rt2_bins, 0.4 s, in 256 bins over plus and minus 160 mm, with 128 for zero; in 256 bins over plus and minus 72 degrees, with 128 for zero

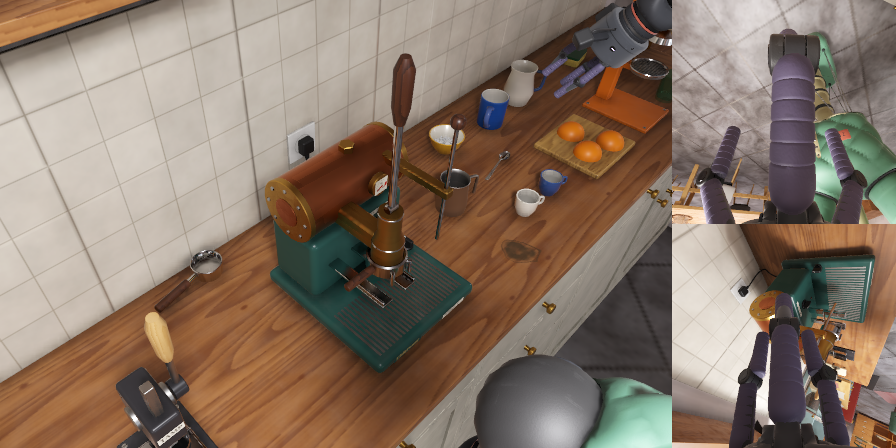R 302 -777 454, 50 -26 -82, -73 39 -57, 39. L 571 -16 435, 0 0 -100, 0 -100 0, 102. Camera 690 138 995, 1 -71 -71, -100 -2 0

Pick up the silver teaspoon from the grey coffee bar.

0 123 76 138 121 118 89 166 128 128 128 128 128 128 0
